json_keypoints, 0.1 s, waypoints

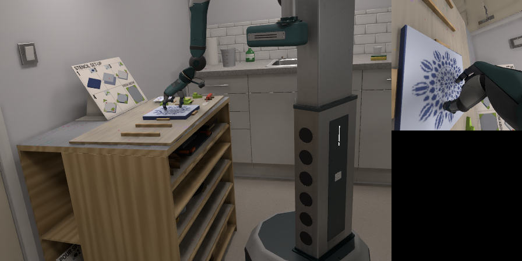R 460 361 894, 42 -13 -90, 29 96 0, 37, tips 15 10 125, 15 81 125, 7 43 74. Base. Camera -869 1216 1227, 77 -57 -28, -61 -79 -9
{"arm": {"points": [410.4, 376.4, 1001.9, 452.2, 333.6, 893.9, 468.8, 388.3, 893.8], "thumb": [14.9, 10.1, 124.6], "index": [15.1, 81.4, 125.2], "middle": [6.7, 43.1, 74.2]}, "base": [0.0, 0.0, 0.000]}

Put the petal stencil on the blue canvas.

{"arm": {"points": [408.0, 381.0, 998.8, 451.0, 342.9, 890.7, 465.0, 388.8, 890.8], "thumb": [15.9, 16.1, 124.6], "index": [15.2, 76.7, 125.2], "middle": [6.7, 43.2, 69.9]}, "base": [-0.1, 0.0, 0.000]}
